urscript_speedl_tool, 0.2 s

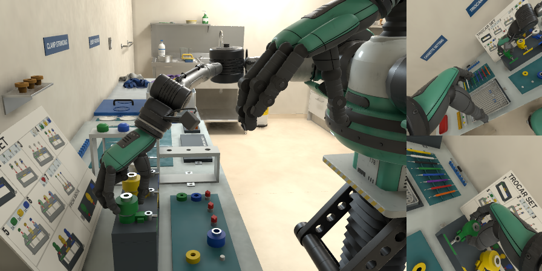R -137 326 564, 0 100 0, -83 0 -55, 35, tips 14 21 124, 24 71 126, 6 72 125, -10 40 60, -21 40 54. L 111 104 392, 0 100 0, 99 0 11, 96, tips 15 12 123, 21 -106 124, 4 -106 125, -13 -107 122, -28 -104 102. Base. Camera 483, 1 32 95, 100 -2 0

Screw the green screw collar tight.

speedl(in_tool([0.000, 0.001, -0.001, 0.00, 0.01, 2.08]), a=5) # right
rq_move(201) # right
set_thumb([-0.002, -0.021, 0.003]) # right
set_index([0.001, 0.008, 0.001]) # right
set_middle([-0.002, 0.006, 0.001]) # right
set_ring([0.000, 0.000, 0.000]) # right
set_little([0.000, 0.000, 0.000]) # right
speedl(in_tool([0.000, 0.000, 0.000, 0.00, 0.00, 0.00]), a=5) # left
rq_move(0) # left
set_thumb([0.000, 0.000, 0.000]) # left
set_index([0.000, 0.000, 0.000]) # left
set_middle([0.000, 0.000, 0.000]) # left
set_ring([0.000, 0.000, 0.000]) # left
set_little([0.000, 0.000, 0.000]) # left
set_base([0.000, 0.000, 0.00])
